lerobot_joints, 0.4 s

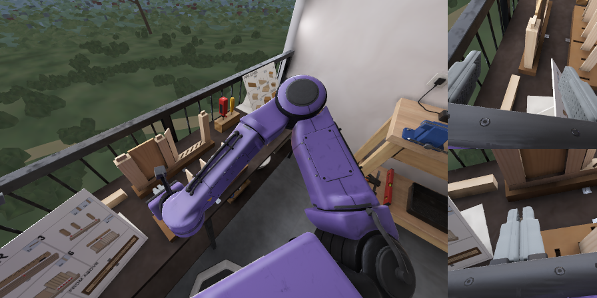R joints 119 14 66 131 19 81 91, 418 71 1034, 74 34 -58, 40 -92 -3, 5. L joints 125 98 74 102 111 80 -82, 489 396 1179, 52 -70 -49, -84 -53 -15, 94. Torso joints 768. Base. Camera 123 -31 1483, 62 -27 -73, -40 -92 0
{"right_j1.pos": 119.2, "right_j2.pos": 13.9, "right_j3.pos": 66.5, "right_j4.pos": 131.3, "right_j5.pos": 19.1, "right_j6.pos": 81.0, "right_j7.pos": 90.7, "right_grip.pos": 5, "left_j1.pos": 125.2, "left_j2.pos": 98.2, "left_j3.pos": 74.2, "left_j4.pos": 102.4, "left_j5.pos": 111.2, "left_j6.pos": 80.0, "left_j7.pos": -81.8, "left_grip.pos": 100, "t1.pos": 767.8, "forward.pos": 0.0, "left.pos": 0.0, "turn_left.pos": 0.0}

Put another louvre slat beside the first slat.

{"right_j1.pos": 121.8, "right_j2.pos": 15.5, "right_j3.pos": 70.0, "right_j4.pos": 130.6, "right_j5.pos": 24.7, "right_j6.pos": 80.9, "right_j7.pos": 87.1, "right_grip.pos": 0, "left_j1.pos": 125.2, "left_j2.pos": 98.3, "left_j3.pos": 74.3, "left_j4.pos": 102.5, "left_j5.pos": 111.1, "left_j6.pos": 80.0, "left_j7.pos": -81.8, "left_grip.pos": 100, "t1.pos": 767.9, "forward.pos": 0.0, "left.pos": 0.0, "turn_left.pos": 0.0}
